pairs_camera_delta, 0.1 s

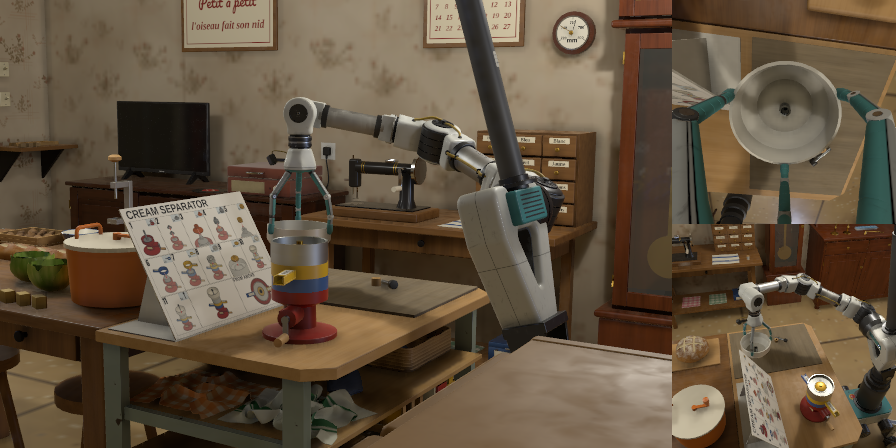R -93 9 2410, -1 99 15, 82 -8 57, 156, tips 0 -84 199, 75 45 199, -70 42 201. Base. Camera 526, 1 -99 -14

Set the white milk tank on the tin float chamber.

position x=+60 y=-26 z=-34 rotation rx=-0.5 ry=+0.1 rz=-0.5 grip=-15 thumb thumb_x=+0 thumb_y=+23 thumb_z=+3 index index_x=-30 index_y=-23 index_z=+4 middle middle_x=+26 middle_y=-16 middle_z=+3 | base forward=+0 left=+0 turn_left=+0.0
